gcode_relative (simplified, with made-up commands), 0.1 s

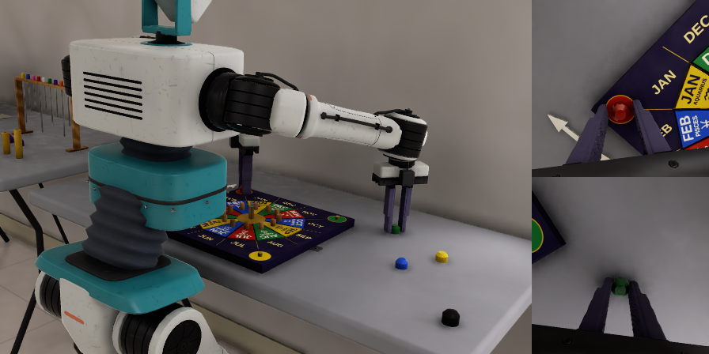R 577 -288 16, 0 0 -100, 79 -62 0, 27. L 511 155 34, 1 0 -100, -62 -79 -1, 39. Base. Camera -773 -906 573, 76 58 -29, 62 -79 4

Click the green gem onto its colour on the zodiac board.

T1 G91 G1 X0.1 Y0.6 Z0.5 A0.0 B0.0 C0.0 S0.2
T2 G91 G1 X-0.3 Y-0.1 Z1.2
